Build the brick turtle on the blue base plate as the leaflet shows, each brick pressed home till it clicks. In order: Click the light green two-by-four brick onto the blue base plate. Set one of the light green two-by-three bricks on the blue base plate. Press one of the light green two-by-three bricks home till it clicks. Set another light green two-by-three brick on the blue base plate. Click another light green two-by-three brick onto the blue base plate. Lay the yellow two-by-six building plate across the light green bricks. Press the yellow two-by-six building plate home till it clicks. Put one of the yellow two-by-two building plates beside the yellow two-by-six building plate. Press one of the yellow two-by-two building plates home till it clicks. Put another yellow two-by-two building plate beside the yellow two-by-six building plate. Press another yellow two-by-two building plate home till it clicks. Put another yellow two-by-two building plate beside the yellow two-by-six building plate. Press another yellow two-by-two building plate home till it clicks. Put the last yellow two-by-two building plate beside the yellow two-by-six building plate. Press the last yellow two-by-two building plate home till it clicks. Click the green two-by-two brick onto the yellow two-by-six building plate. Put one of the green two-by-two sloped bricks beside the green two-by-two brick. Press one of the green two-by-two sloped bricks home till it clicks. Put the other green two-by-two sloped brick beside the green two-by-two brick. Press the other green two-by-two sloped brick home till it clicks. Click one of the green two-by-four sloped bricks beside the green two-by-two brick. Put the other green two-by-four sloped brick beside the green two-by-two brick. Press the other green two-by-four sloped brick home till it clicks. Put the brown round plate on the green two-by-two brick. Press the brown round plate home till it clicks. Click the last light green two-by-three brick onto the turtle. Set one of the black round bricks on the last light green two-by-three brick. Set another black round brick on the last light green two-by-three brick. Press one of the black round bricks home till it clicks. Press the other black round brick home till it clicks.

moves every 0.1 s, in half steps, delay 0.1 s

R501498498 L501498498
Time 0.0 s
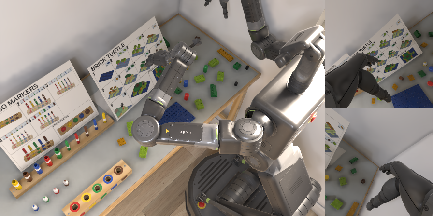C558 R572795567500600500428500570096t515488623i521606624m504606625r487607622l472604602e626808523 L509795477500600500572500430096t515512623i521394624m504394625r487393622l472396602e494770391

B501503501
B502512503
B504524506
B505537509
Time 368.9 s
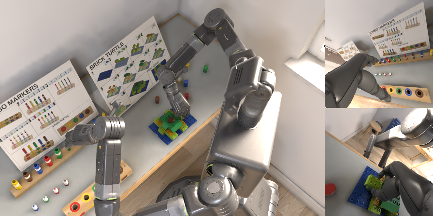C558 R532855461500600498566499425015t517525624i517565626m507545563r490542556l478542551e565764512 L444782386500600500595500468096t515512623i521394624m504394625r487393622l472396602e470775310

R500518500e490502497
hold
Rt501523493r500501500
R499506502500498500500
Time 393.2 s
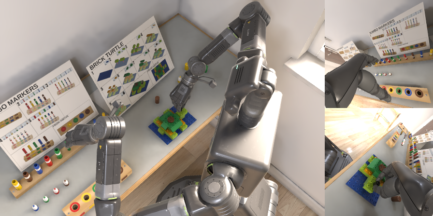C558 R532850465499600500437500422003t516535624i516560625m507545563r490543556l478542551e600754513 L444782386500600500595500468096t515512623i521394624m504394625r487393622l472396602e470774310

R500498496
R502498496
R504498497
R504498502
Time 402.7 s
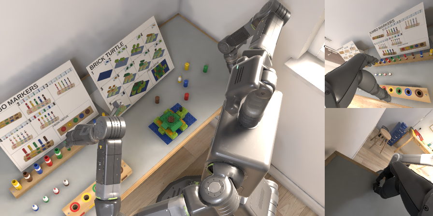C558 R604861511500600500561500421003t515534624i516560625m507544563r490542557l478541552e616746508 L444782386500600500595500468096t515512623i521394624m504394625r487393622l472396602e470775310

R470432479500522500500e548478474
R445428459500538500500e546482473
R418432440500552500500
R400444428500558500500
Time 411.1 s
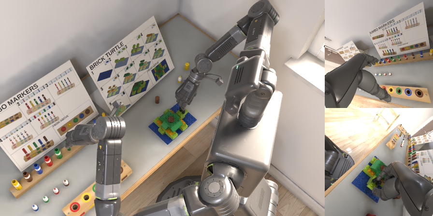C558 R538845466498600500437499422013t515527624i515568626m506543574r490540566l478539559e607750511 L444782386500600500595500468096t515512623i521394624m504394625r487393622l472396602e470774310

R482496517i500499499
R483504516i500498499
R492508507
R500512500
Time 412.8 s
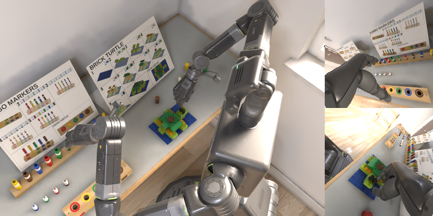C558 R535844469499600500437499422012t515527624i515566625m506543574r490540566l478539559e606750512 L444782386500600500595500468096t515512623i521394624m504394625r487393622l472396602e470774310

R499464497t500489500i500511500
R501438498t500484500i500516500
R501420498t500486500i500513500e546482482 Le500500500
R501416498i500508500
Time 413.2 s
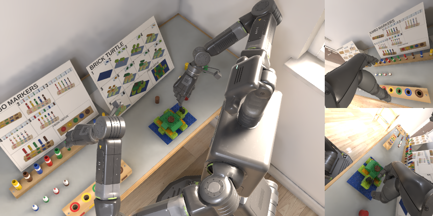C558 R535834469498600500437499422034t515513625i515581625m506543574r490540566l478539559e612747510 L444782386500600500595500468096t515512623i521394624m504394625r487393622l472396602e470774310

R500426496
R501450498
R498476499
R498492499
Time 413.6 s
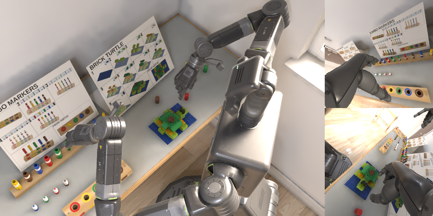C558 R535823469498600500437499422040t515509624i515584625m506543574r490540566l478539559e618746507 L444782386500600500595500468096t515512623i521394624m504394625r487393622l472396602e470774310

R499498497
hold
hold
hold
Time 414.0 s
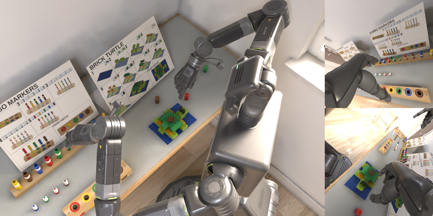C558 R535823469499600500437499422040t515509624i515584625m506543574r490540566l478539559e618746507 L444782386500600500595500468096t515512623i521394624m504394625r487393622l472396602e470774310

hold
hold
hold
hold
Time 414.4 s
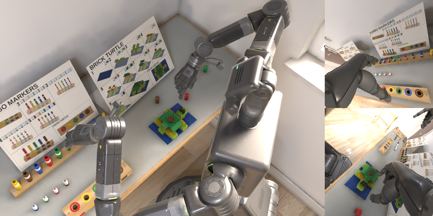C558 R535823469499600500437499422040t515509624i515584625m506543574r490540566l478539559e618746507 L444782386500600500595500468096t515512623i521394624m504394625r487393622l472396602e470774310

done
